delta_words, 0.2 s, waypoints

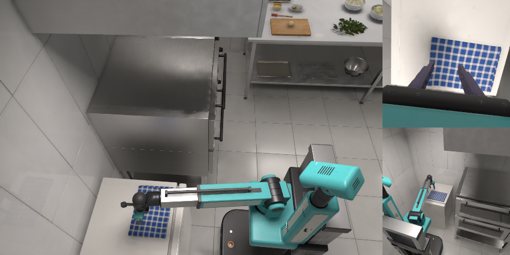R -359 1588 536, -16 99 2, 11 0 99, 68. Camera 1744, -4 81 59, 100 5 0

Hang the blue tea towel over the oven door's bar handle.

R right 11 down 30 near 28 cw 1 tipleft 2
